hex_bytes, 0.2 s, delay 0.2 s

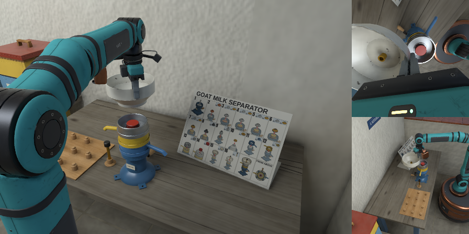R -147 393 844, 0 100 -1, 34 -1 -94, 3. Camera 724, 0 50 87, 100 0 0

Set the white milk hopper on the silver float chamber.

788A02814800800800FF6
